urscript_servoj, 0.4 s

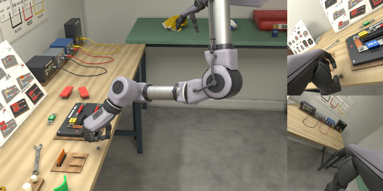R joints -26 60 114 34 -44 31, 407 -474 183, 0 0 -100, 100 0 0, 96, tips 15 -12 123, 26 105 124, 5 106 125, -16 106 122, -40 102 103. L joints -22 19 98 -15 -54 62, 337 447 33, 0 0 -100, -71 -70 0, 10, tips 16 -29 109, 22 -64 110, 5 -44 74, -11 -40 66, -27 -37 60. Torso joints 638. Base. Camera -304 1189 704, 46 -76 -46, -86 -50 -3
servoj([-0.4572, 1.0523, 1.9945, 0.6017, -0.7646, 0.5418]) # right
rq_move(0) # right
set_thumb([0.015, -0.012, 0.123]) # right
set_index([0.026, 0.105, 0.124]) # right
set_middle([0.005, 0.106, 0.125]) # right
set_ring([-0.016, 0.106, 0.122]) # right
set_little([-0.040, 0.102, 0.103]) # right
servoj([-0.3772, 0.3396, 1.7113, -0.2548, -0.9400, 1.0779]) # left
rq_move(228) # left
set_thumb([0.016, -0.029, 0.109]) # left
set_index([0.022, -0.064, 0.110]) # left
set_middle([0.005, -0.044, 0.074]) # left
set_ring([-0.011, -0.040, 0.066]) # left
set_little([-0.027, -0.037, 0.060]) # left
set_torso([0.638])
set_base([0.000, 0.000, 0.0000])

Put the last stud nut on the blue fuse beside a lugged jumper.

servoj([-0.3719, 0.3331, 1.6845, -0.2621, -0.9225, 1.0820]) # left
rq_move(229) # left
set_thumb([0.015, -0.029, 0.109]) # left
set_index([0.022, -0.064, 0.109]) # left
set_middle([0.005, -0.044, 0.073]) # left
set_ring([-0.012, -0.041, 0.065]) # left
set_little([-0.027, -0.038, 0.059]) # left
